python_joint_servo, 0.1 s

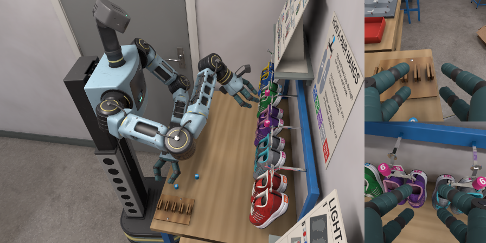R joints 80 28 -63 106 44 -98 152, 577 -84 1187, 69 0 -72, 0 -100 1, 32, tips 19 -24 131, 19 24 131, -19 24 131, -19 -24 131. L joints 41 4 -92 95 58 -35 68, 210 -255 899, -21 -80 -56, -97 25 0, 40, tips 18 28 131, 19 -28 131, -19 -28 131, -19 28 131. Torso joints 769. Base. Camera 444 -900 1835, -13 73 -67, 99 8 -12
right.servo_j([1.392, 0.493, -1.094, 1.852, 0.776, -1.702, 2.660])
right.gripper.move(0.032)
right.move_thumb(0.019, -0.024, 0.131)
right.move_index(0.019, 0.024, 0.131)
right.move_middle(-0.019, 0.024, 0.131)
right.move_ring(-0.019, -0.024, 0.131)
left.servo_j([0.709, 0.071, -1.610, 1.663, 1.012, -0.617, 1.194])
left.gripper.move(0.040)
left.move_thumb(0.018, 0.028, 0.131)
left.move_index(0.019, -0.028, 0.131)
left.move_middle(-0.019, -0.028, 0.131)
left.move_ring(-0.019, 0.028, 0.131)
torso.move(0.769)
base.move(0.000, 0.000, 0.000)

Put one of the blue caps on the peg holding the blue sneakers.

right.servo_j([1.391, 0.497, -1.092, 1.857, 0.776, -1.702, 2.660])
right.move_index(0.019, 0.023, 0.131)
left.servo_j([0.708, 0.069, -1.611, 1.661, 1.009, -0.618, 1.196])
left.move_thumb(0.018, 0.029, 0.131)
base.move(0.000, -0.001, 0.073)
